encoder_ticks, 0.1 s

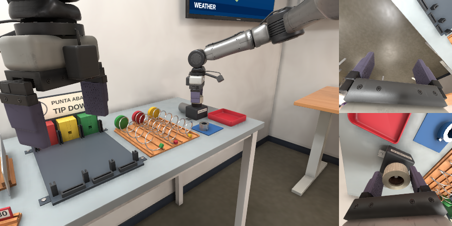R joints 44 77 -63 79 84 -70 -3, 434 -622 92, 1 0 -100, -7 100 0, 64. L joints 80 28 -82 113 83 -97 84, 444 64 246, 0 0 -100, 0 -100 0, 94. Torso joints 386. Base. Camera 228 254 343, 34 -88 -34, -93 -35 -2
2554,2930,1326,2952,3003,1251,2013,64,2953,2367,1117,3337,2990,950,3005,94,386,0,0,2048

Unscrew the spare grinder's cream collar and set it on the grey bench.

2542,2929,1342,2951,3003,1243,2345,64,2953,2367,1117,3337,2990,949,3005,94,386,0,0,2048
